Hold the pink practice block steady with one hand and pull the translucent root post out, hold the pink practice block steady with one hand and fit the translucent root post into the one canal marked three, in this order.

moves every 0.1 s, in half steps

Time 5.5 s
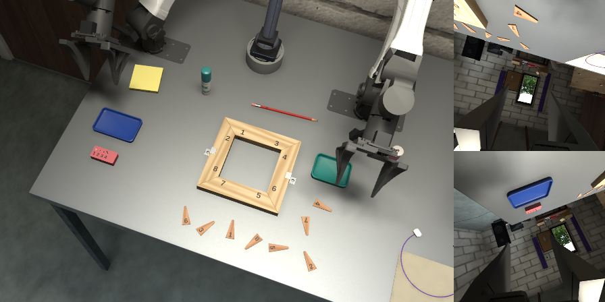C563 R435740416490550414594477475075 L575740348469546417595508469075

R500500500500500500460 L500500500500500500460
R499500496502498501460 L479498505502506505460
R498500489506498502460 L449492514508518513460
R495500477511496504461 L402488521515532522500
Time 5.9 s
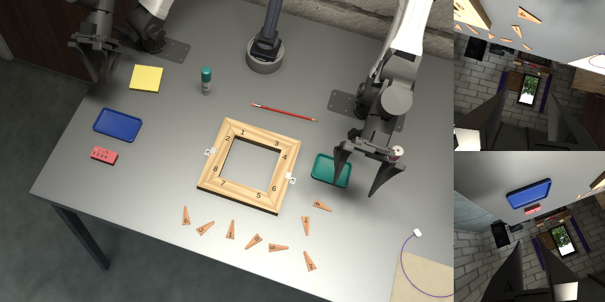C563 R435740416492551414594476477022 L571739348465546418593510465068

R491500465516494508500 L357482526525544532500
R486502457518494509500 L325488538535550538460
R481502451519496511500 L312490546541552540464
R479502452519498511500 L306488551546548539500
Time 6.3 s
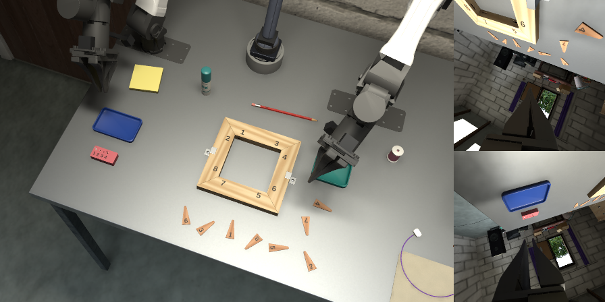C563 R436741409497559420596480481012 L548739353440551438580529447000

R478502454521498514500 L306484546548544538500
R477506456521498512500 L307484542549538534500
R477510456521496512500 L311492542553534531500
R479516457521496512500 L312496546555530526500
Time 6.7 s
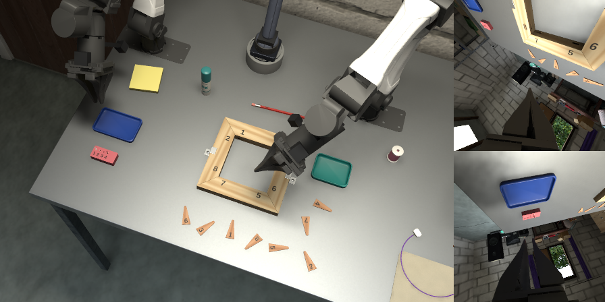C563 R434742402497567426597485483012 L520739359423554465563552442000

R483522458523494512500 L313498549556526522500
R484524461523494512500 L310496552557522518500
R485526463523494512500 L310498552559518512500
R485528465523494512500 L313504551561514507500
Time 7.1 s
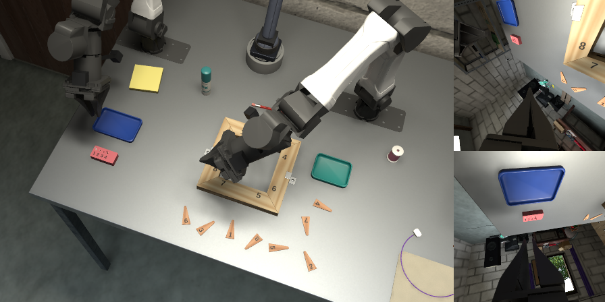C563 R433745395497575434598490485012 L490739365416554489551569449000

R486532468524494510500 L321512552563510501500
R485536471526492511500 L330528555565508495500
R486538474526492511500 L336542557565506489500
R488538481526492509500 L348556559563506484500
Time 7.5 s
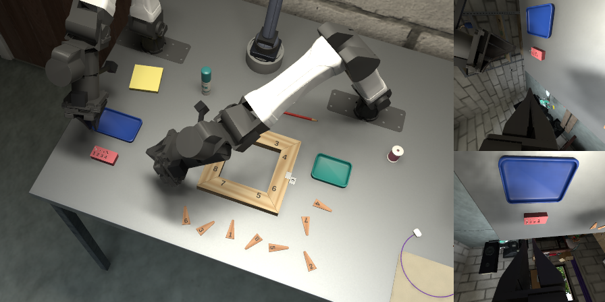C563 R432750389497581442599496488012 L462742371415553508547581465000

R490538486525492509500 L363568558559504483500
R493534491519494507500 L395574552549504481500
R492528497 L429574545538502484500
R496520501 L461558533
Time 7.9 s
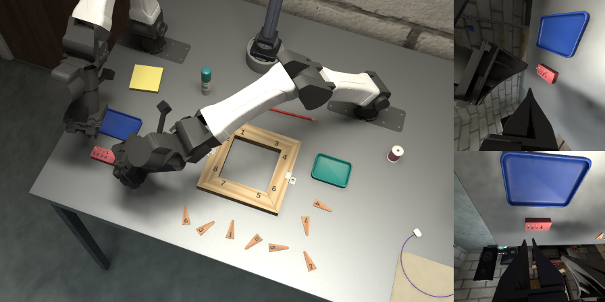C563 R431755387497586449600498491012 L444751377419554520551584480000

R496510501 L484538522
hold
hold
L499504504
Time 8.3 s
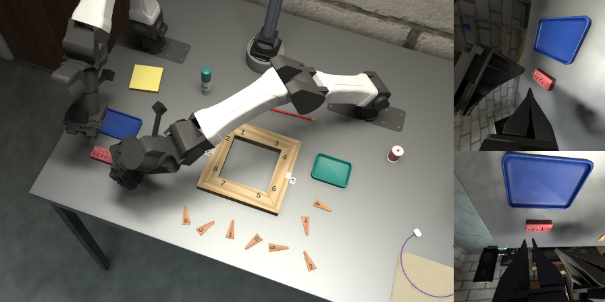C563 R431756387497586450600499491012 L442754379420556522553583483000

R500502489498500499500 L495512507506502496500
R502506482495502496500 L493522508508502496500
R502516477494504494500 L494538504511502493500
R500524477492504493500 L499550502513500492500
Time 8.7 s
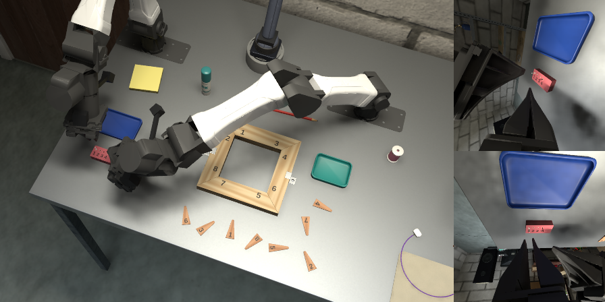C563 R431758386497586450599497490012 L441757378420556523553583484000

R499526478492504493500 L502548501513500492500
R502522484 L503540503
R501510485491502495500 L503524503510502495500
R500504487492502497500
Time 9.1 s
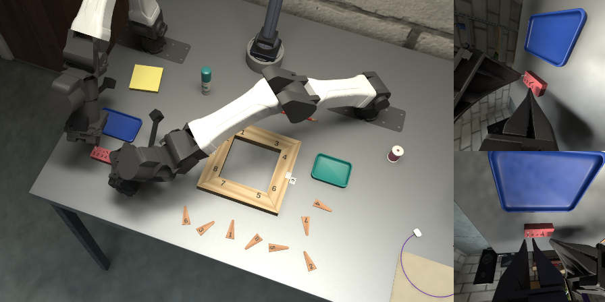C563 R431761385499586448599495489012 L441763378422557525555582487000

hold
L505506504505500498500
hold
hold
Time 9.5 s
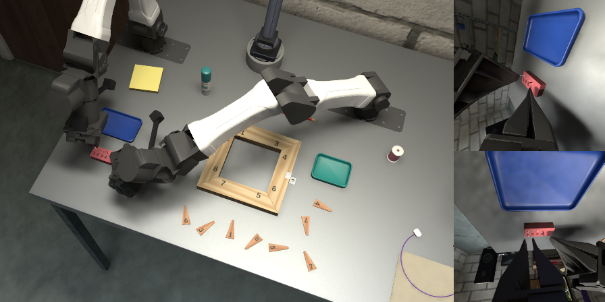C563 R431761384498585447599495489012 L441764378422557526556582488000

R504502495 L492510504500500500500
R504506495 L484514503499498502500
R504510495 L484522503
R502514494 L493528502498498499500
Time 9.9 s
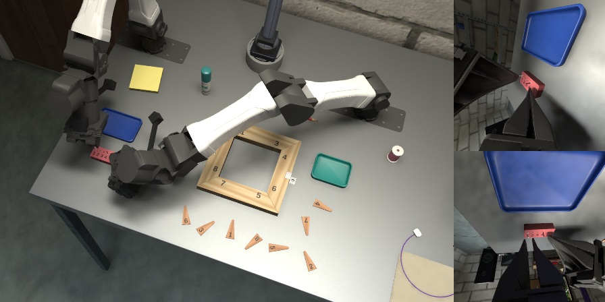C563 R431762384499585447599495489012 L440766379422557527556582488000

R502516494 L504540499499496491500
R502516494 L518556498498494482500
R503514492 L531576496499492474500
R503510492 L542594496497492465500
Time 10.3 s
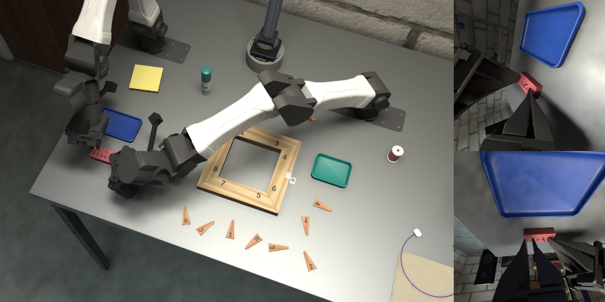C563 R431764385499585448599495489012 L440767380422557526556582488000

L546596495
L546594495496492463500
hold
hold
R499500497
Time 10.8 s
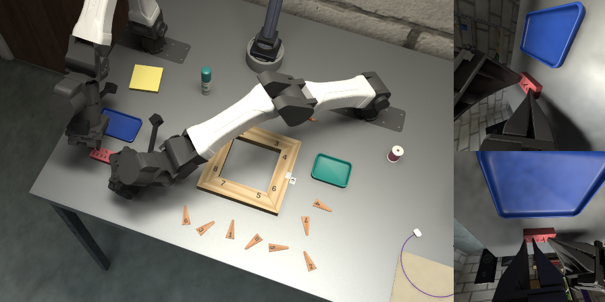C563 R431765384498585447599495489012 L440768380422556527556582489000

R496500499
R494500500
R496500501
hold
hold
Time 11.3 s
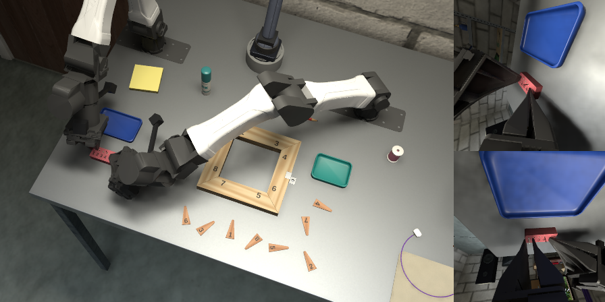C563 R430765385498585447599495488012 L440768380422556527556582489000

hold
R501500498498498499488
hold
hold
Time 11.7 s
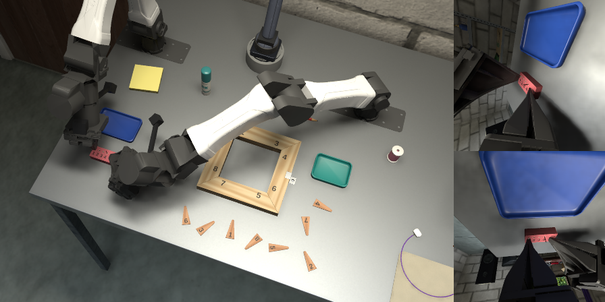C563 R430765385498585447599494488000 L440768380422556527556582489000

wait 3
R502494501500498500500
R502490501
R503484503
R503480503
R503476503
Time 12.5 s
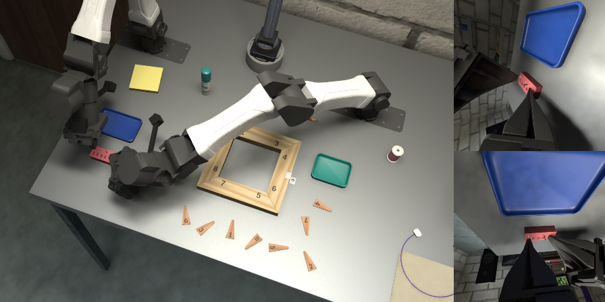C563 R430763385498585447599494488001 L440768380422556527556582489000

R503476503
R508478501503500499500
R515482499503502499500
R521488495502504501500
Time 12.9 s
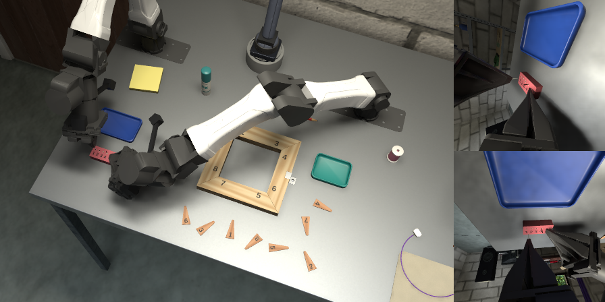C563 R431760384499584446599495489000 L440768380422556527556582489000

R524492492500504500500
R520500492
R513504494
R506508496
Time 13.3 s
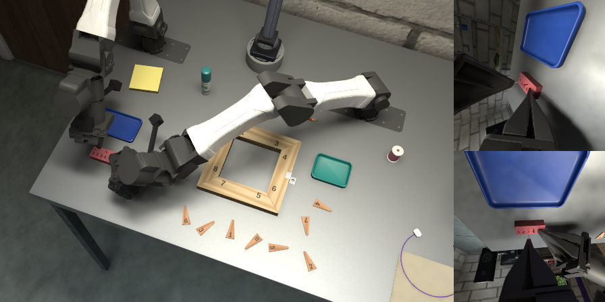C563 R435760383499585447599494489000 L440768380422556527556582489000

R501508498500504500500
R497506497
R495504496499504502500
hold
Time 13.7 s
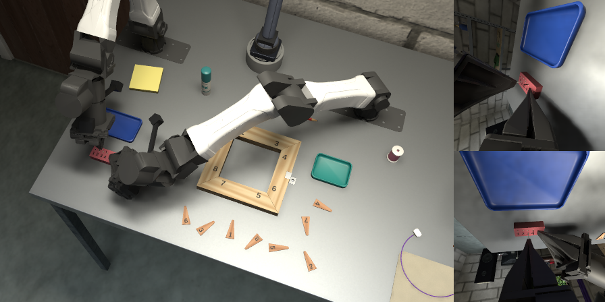C563 R435761383499585447599494488000 L440768380422556527555582488000

R497502497
hold
R497504497
R497506497
R499508497
